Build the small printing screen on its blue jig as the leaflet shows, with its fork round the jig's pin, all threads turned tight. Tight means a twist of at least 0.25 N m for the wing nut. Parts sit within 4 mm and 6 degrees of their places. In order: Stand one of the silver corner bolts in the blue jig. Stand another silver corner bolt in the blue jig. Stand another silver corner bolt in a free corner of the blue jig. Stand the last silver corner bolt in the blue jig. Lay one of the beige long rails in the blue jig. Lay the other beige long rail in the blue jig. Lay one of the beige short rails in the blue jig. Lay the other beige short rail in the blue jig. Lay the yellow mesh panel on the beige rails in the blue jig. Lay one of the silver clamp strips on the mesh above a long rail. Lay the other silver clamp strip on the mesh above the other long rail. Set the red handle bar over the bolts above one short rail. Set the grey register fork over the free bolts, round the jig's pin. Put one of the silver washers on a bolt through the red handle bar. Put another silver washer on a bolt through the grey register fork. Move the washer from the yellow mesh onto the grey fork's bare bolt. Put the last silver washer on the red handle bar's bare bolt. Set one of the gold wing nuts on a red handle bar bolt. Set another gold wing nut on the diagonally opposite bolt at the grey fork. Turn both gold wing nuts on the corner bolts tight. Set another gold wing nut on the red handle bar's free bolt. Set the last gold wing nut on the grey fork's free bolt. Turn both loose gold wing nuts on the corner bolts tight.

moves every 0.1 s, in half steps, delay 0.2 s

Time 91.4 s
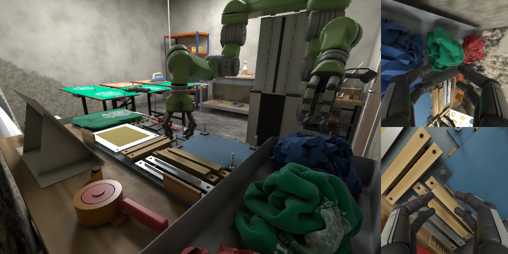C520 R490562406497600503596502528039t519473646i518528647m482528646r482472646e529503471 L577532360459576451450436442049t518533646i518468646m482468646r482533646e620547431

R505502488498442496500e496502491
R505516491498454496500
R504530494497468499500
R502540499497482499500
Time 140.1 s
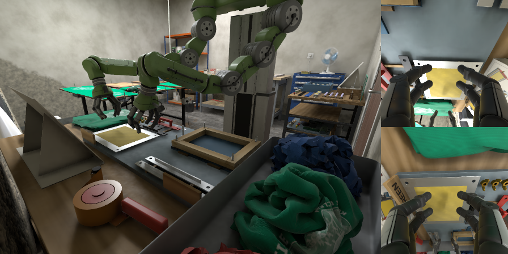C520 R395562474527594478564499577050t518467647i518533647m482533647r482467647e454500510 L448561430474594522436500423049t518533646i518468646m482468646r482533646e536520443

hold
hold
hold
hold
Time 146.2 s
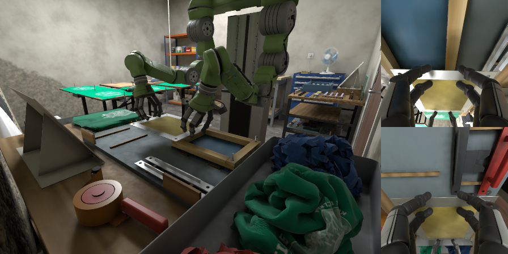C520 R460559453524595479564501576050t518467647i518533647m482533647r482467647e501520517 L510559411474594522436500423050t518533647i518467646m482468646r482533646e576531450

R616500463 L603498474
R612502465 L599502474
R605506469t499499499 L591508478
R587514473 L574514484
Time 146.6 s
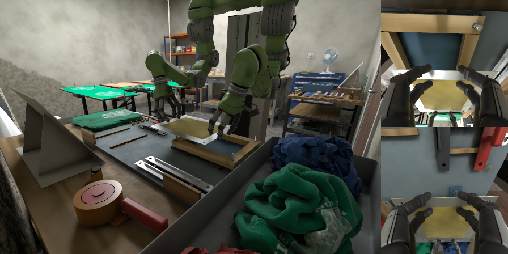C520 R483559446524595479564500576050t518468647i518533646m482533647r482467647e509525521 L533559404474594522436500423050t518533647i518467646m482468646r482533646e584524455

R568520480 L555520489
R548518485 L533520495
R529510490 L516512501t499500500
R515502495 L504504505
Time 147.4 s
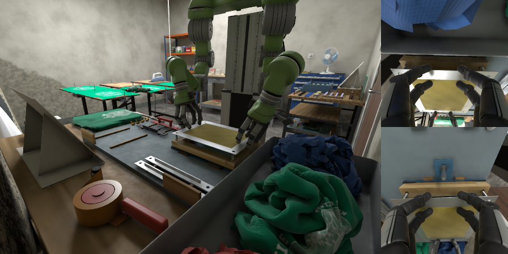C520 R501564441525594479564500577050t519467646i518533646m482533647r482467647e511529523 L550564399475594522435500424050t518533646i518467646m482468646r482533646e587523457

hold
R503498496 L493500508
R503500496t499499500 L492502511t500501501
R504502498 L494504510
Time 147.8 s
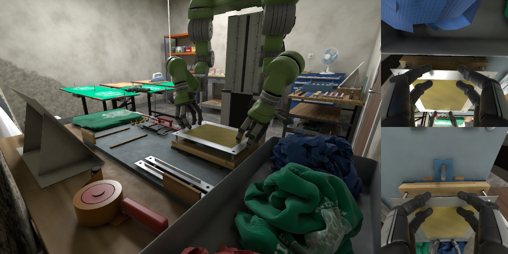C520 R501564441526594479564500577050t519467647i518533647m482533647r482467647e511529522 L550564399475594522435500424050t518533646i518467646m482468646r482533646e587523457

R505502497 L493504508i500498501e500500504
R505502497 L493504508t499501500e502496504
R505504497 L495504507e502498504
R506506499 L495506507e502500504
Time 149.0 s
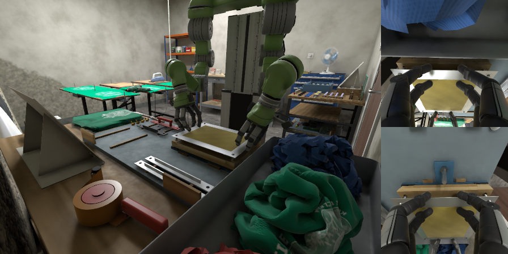C520 R500567441525594479564500577050t518467647i518533646m482533647r482467647e511530523 L550567399475594522435500424050t519533647i518467647m482468646r482533646e587523458

R505516497 L495518507
R507518496 L495518507
R506514499i500500501 L495516507
R503512501 L498512505t499500501i500498501
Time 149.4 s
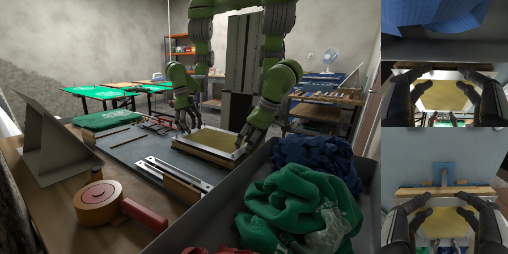C520 R500570441525594479564500577050t519467646i518533646m482533647r482467647e511531524 L550570399475594522436500424050t518533646i518467646m482468646r482533646e587525458

R499512503t499499501 L502512504t500500501i500500501m500501500r500499500
R494512505 L505512497t501496500i500505500m500506499r500493499
R494512505 L507512496t501492499i500511499m500512498r500488498
Ri500501501 Lt501500501i500499501m500498501r500502501
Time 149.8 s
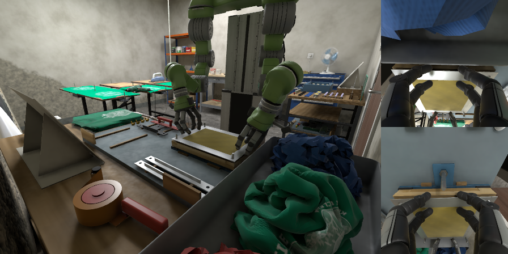C520 R500570442526594478564500577050t517466647i518532646m482533647r482467647e511531524 L551571399474594522436500424049t518533646i518468646m482469646r482531646e587525458

Rt501501500 Lt500503501i500495501r500506501
Rt501501499i500500499 Lr500508501
Lm500495501r500506501
Lm500496500r500502500
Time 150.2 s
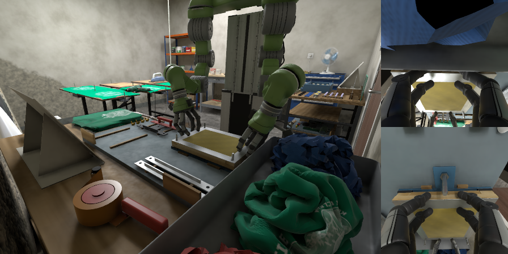C520 R499572442526594478564500577051t518467647i518533647m482533647r482467647e512531524 L551572398474594522435500424048t518532647i518468647m482469647r482532646e587526458

R499500503
R496500502 L496498502m500499500r500499500
Lm500501500
hold
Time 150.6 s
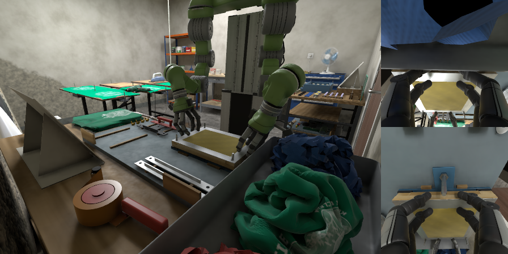C520 R499572442526594478564500577050t518467646i518533646m482533647r482467647e512531525 L551572398474594522435500424049t518533647i518467647m482466647r482533647e587526458

L501500502
hold
L501496502t500497500i500503500m500503500r500497500
R501492502 L501482502t500491500i500508500m500508500r500491500
R501480502 L499468503500498500500t500487500i500512500m500512500r500488500
R501462502 L491468500501490497500t500487500i500512500m500512500r500488500
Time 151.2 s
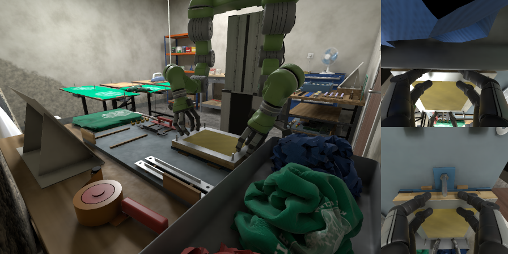C520 R499572442526594478564500577050t518467646i518533646m482533647r482467647e512531524 L551571398474594522435500424046t518531647i518469647m482468647r482531647e587525458

R501450502t500502500i500498500m500497500r500503500 L481474498504478494500t500494500i500511500m500512500r500489500
R499448503t500508500i500492500m500492500r500508500 L469484495507460488500t500495500i500505500m500506500r500494500
R494454505t500512500i500488500m500489500r500511500 L454494493510446484500t500498499i500501499m500501499r500499499
R480468514501500502500t500503499i500496499m500495499r500505499 L447498492512440483500t500492498i500508497m500508497r500492497
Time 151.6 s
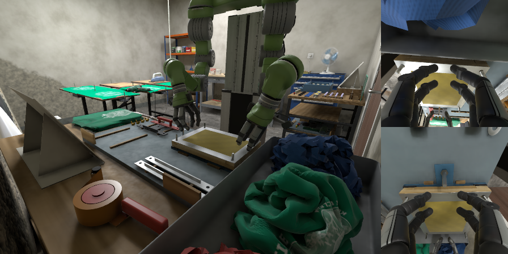C520 R499563442526594478564500577048t518468646i518532646m482531647r482469647e511528523 L548565398474594521445504416019t518517647i518483647m482482647r482518647e586524456

R467484523504500503500t500511497i500484495m500483495r500517495 L445498491511436481500t500499500i500502500m500502500r500498500
R451494533504500505500t500503500i500497500m500497500r500503500 L445498493509434482500t500496498i500506498m500507498r500494498
R440498541505500506500t500507499i500491498m500491498r500509498 L447498492510434484500t500502500i500498501m500499501r500502501
R434500543505500506500t500498502i500504503m500505503r500495503 L447498492508434485500t500502501r500502501
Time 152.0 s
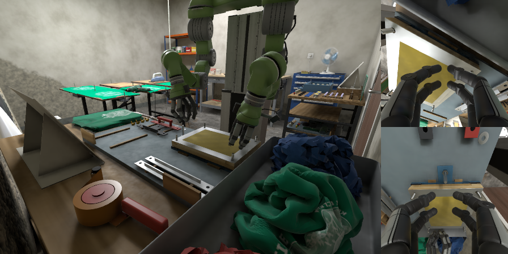C520 R493558445525595479564500576023t518480645i518519644m482517644r482483644e510525523 L536565396479596518489516402010t518513646i518487645m482487646r482513646e581528450

R434500543505500506500i500503502m500504502r500496502 L445498493508434485500
R433500544505500506500 L445498491506434486500i500499501
R433500544506500508500 L446498491506434486500
R434498543506500508500m500501500r500499500 L447498492505434487500
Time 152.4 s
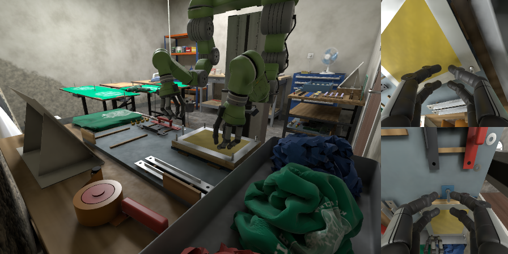C520 R479558454521596482564500576024t518480647i518520646m482520647r482480647e510521524 L525565394483597515538520410013t518514647i518486646m482486646r482514646e575531444

R434498543505500506500 L447498492505434487500
R434498543505500506500 L446498491503434488500
R433498544506500508500 L446498491503432488500
R434500543506500508500 L447498492504432489500
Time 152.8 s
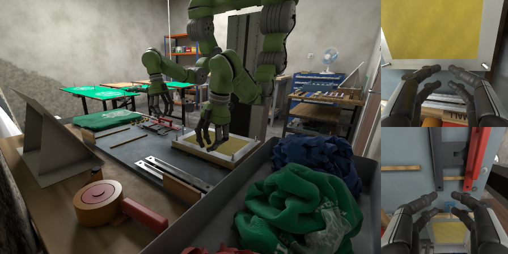C520 R464558464517598486564500576025t518479647i518521647m482521647r482479647e507518523 L513565391487599511578517440013t518514647i518485647m482486646r482514646e566531439

R434500543506500508500 L447498492502432490500
R434498543506500508500 L447496492500432491500
R434498543505500506500 L447496492500432491500
R434498543505500506500 L447498492500432491500
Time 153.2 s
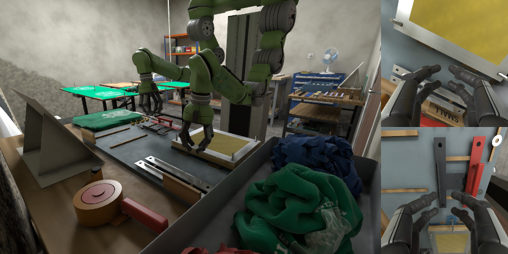C520 R449558473512599490564500577025t518479647i518521647m482521647r482479647e503515522 L501565389492599507599509485013t518514647i518485647m482486646r482514646e557530435

R434498543506500508500 L447498492498432492500
R434498543506500508500 L447498492496434493500
R436500542504500509500 L449498492496434493500
R436506542504500509500 L454496492496438495500
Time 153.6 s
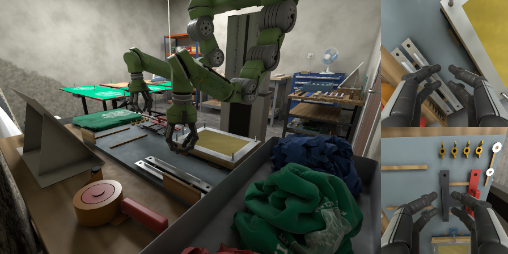C520 R435558483508600494564499577025t518479647i518521647m482521647r482479647e496513520 L489565387496600504594502535013t518514647i518485647m482486646r482514646e547525431

R438512542505500506500 L461498493496448497500
R445518538505500506500 L471508496497460499500
R453522532505500506500 L483516497497472499500
R465520524 L493524499498486501500
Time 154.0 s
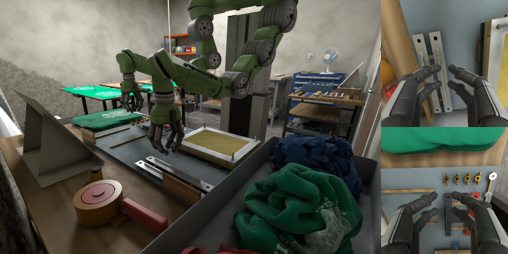C520 R420560492503600498564500577025t518479647i518521647m482521647r482479647e488514520 L479566385500600501572499570013t518514647i518485647m482486646r482514646e540519429

R476514519502500504500 L498524501
R487508511 L503518501500498500500
R494504505 L504510500
hold
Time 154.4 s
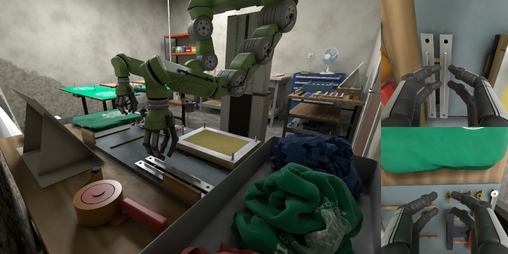C520 R413564497501600500564499577025t518479647i518521647m482521647r482479647e485515520 L477571385500600500565500576013t518514647i518485647m482486646r482514646e539519430

R503498501501500502500
hold
hold
hold
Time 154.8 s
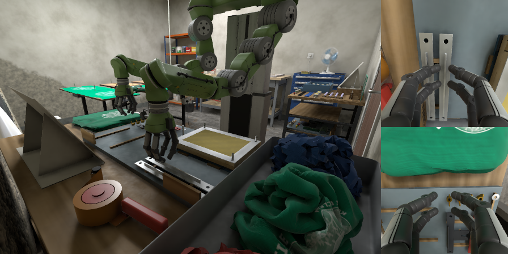C520 R412565497500600500564500577025t518479647i518521647m482521647r482479647e485515520 L477572385501600500564500577013t518514647i518485647m482486646r482514646e539519430

hold
L504498500
R504498500
L504498500
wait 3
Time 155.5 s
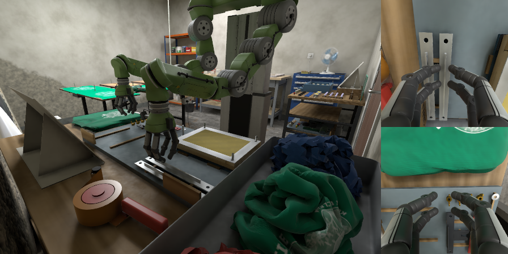C520 R412565497500600500564500577025t518479647i518521647m482521647r482479647e485515520 L477572385500600500564500577013t518514647i518485647m482486646r482514646e540519430

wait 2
L504510503501502502500
L504524503t500497500i500503500m500502500r500498500
L504526503t500495500i500505500m500504500r500496500
L503518501t500495500i500505500r500495500
Lt500495500i500505500m500504500r500495500
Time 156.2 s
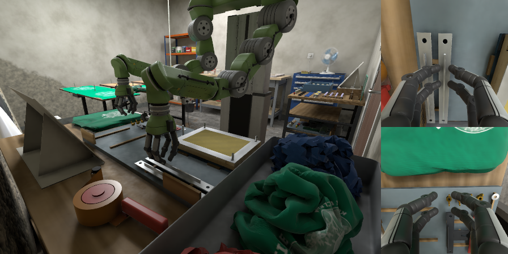C520 R412565497500600500564500577025t518479647i518521647m482521647r482479647e485515520 L477575385500600500565500576010t518513647i518487647m482487646r482514646e540520430

L503502501t500495500i500505500m500504500r500495500
Lt500499500i500502500m500504500r500495500
Lt500495498i500507497m500505498r500494498
Lt500486492i500521489m500519490r500481490
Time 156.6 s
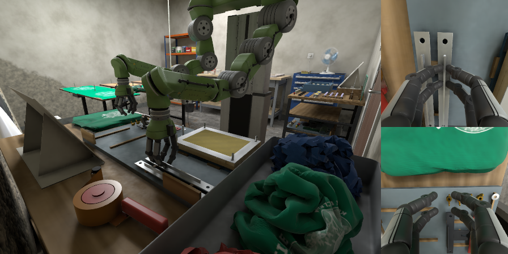C520 R412565497500600500564500577025t518479647i518521647m482521647r482479647e485515520 L477577385500600500565500576001t518508647i518491647m482491647r482508647e540520430

Lt500477486i500532479m500531480r500470480
L503496501t500475484i500535476m500534477r500467477
L503482501t500476485i500534477m500533478
L503464501t500477486r500468479
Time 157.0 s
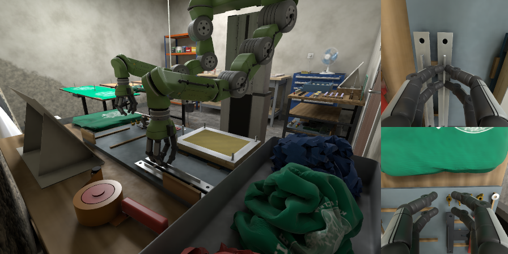C520 R412565497500600500564500577025t518479647i518521647m482521647r482479647e485515520 L477577385500600500565500576000t518506646i518492646m482493646r482506646e540520430

L504448500
L504438500
L507434505
L513438514
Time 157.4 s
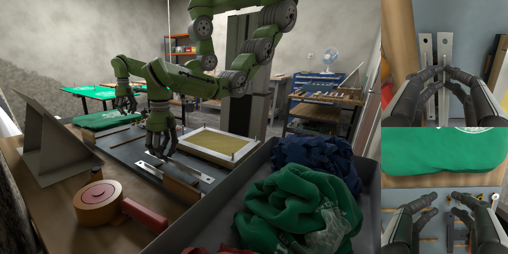C520 R412565497500600500564500577025t518479647i518521647m482521647r482479647e485515520 L478567385499600500565500576000t518506646i518493646m482493646r482506646e540519430

L532456538
L549478559
L554494565
L551496559
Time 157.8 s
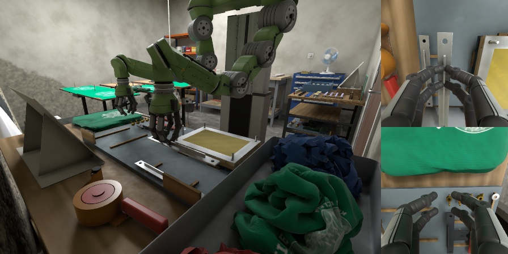C520 R412565497500600500564500577025t518479647i518521647m482521647r482479647e485515520 L483558392499600500565501576000t518506646i518493646m482493646r482506646e544523434

L552498557
L558500565
L566502575
L569502582
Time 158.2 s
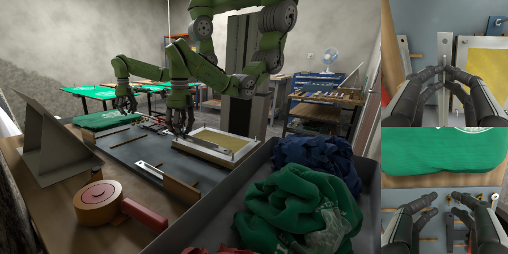C520 R412565497500600500564500577025t518479647i518521647m482521647r482479647e485515520 L494558405499600500565501576000t518506646i518493646m482493646r482506646e556524444

L570500584
L571500581
L571502581
L568506580
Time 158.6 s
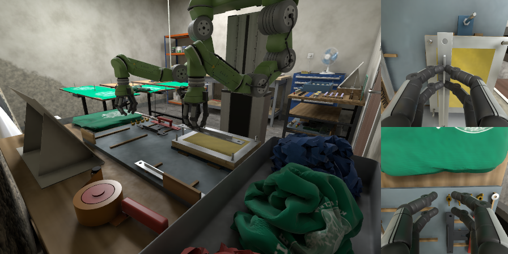C520 R412565497500600500564500577025t518479647i518521647m482521647r482479647e485515520 L509558423499600500565501576000t518506646i518493646m482493646r482506646e573524456

R502498499 L564512576
L552518561
L543520548
L528516531
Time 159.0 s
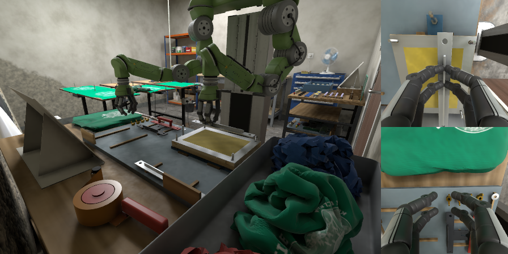C520 R412564497500600500564500577025t518479647i518521647m482521647r482479647e485515520 L522560438499600500565501576000t518506646i518493646m482493646r482506646e589526465

L515510517
L508504507
hold
hold
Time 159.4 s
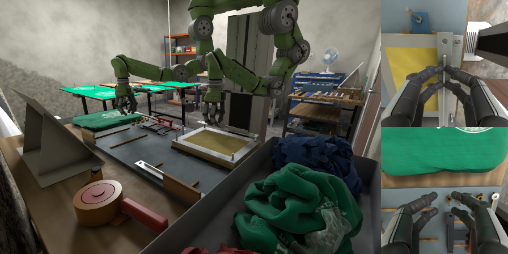C520 R412565497500600500564500577025t518479647i518521647m482521647r482479647e484515520 L525562443499600500565500576000t518506646i518493646m482493646r482506646e593528466

hold
L503500501
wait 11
L501500502
hold
hold
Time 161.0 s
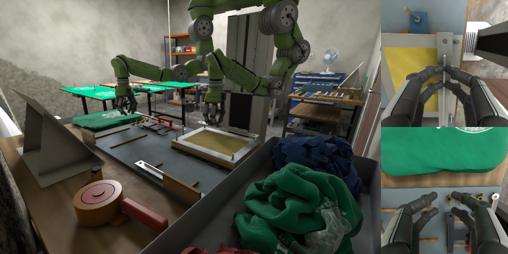C520 R412565497500600500564500577025t518479647i518521647m482521647r482479647e485515520 L525562443500600500565500576000t518506646i518493646m482493646r482506646e593528466

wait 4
L506500504
L511500508
L517500516498500501500e523496506
L522500523e530492507
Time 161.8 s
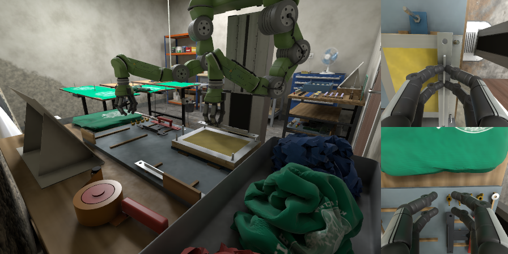C520 R412565497500600500564500577025t518479647i518521647m482521647r482479647e485515520 L526563443500600500565500576000t518506646i518493646m482493646r482506646e594528467

L520500519e525494506
L513502514499500498500e515496504
L507502505e507498501
L503504501e503500501
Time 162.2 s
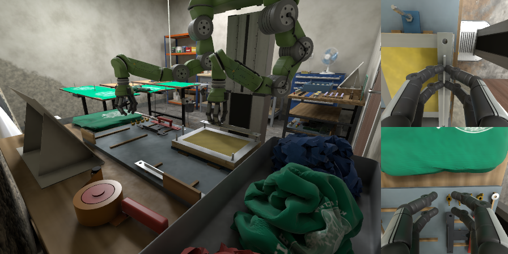C520 R412564497500600500564500577025t518479647i518521647m482521647r482479647e485515520 L529563447499600500565501576000t518506646i518493646m482493646r482506646e599527468

L503506501e503504501
L503508501e503506501
L503508501e503506501
L503506501e503504501
